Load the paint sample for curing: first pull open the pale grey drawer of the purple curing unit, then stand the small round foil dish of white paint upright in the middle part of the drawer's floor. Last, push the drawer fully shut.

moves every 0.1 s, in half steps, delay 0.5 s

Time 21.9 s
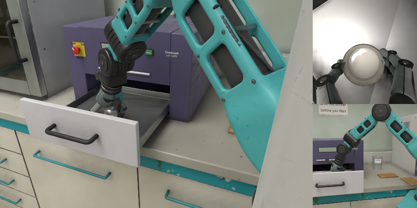C527 R458596419473590533578500563071t500453622i519534624m500539623r481537623

R500500500500498500500t500497500i500503500m500503500r500504500
R500492500500496500500t500494500i500509500m500507500r500510500
R500480500499496498500t500493500i500514500m500510500r500515500
R499458498500496493500t500493500i500515500m500511500r500512500
R494440495499492488500t500497500i500510499m500507500
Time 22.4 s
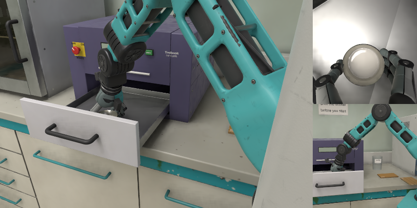C527 R458596419473590533577500564074t500451622i519535624m500540623r481539623

R490420485499488481500t500499500r500502500
R487408475499484474500t500501500
R482402467499482471500
R482404467499484471500
R483418468502486474500
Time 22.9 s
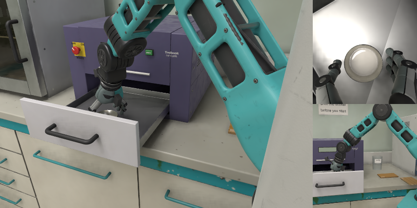C527 R458592419474591532575498566091t500445622i519549624m500550624r481552624

R487434475502488479500
R491454484503490486500
R493472490502494492500
R497488495
R499498498
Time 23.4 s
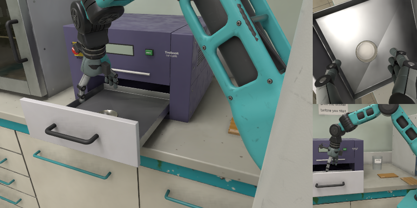C527 R455568412490595530563483576094t500445622i519553623m500553624r481554623

hold
hold
R497500492501498497500
R491500480501498494500
R481500459502496492500
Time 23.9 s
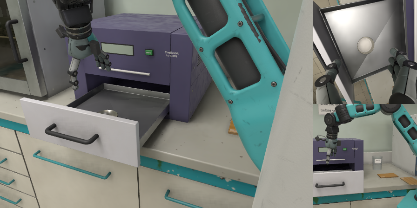C527 R453557408499595531555475580094t500445622i519554623m500553624r481554623

R475500439504492488500
R466502419504490485500
R458510405505488482500
R458520400505490482500
R458530400504490485500
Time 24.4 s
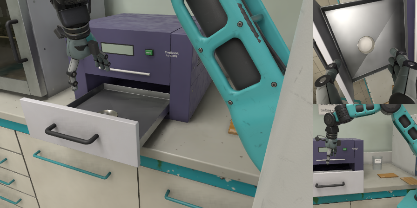C527 R453557406501595531554473580094t500445622i519554623m500553624r481554623

R461542405504492488500
R465554415505494489500
R475568439503496493500
R484582467501496494500
R497580492
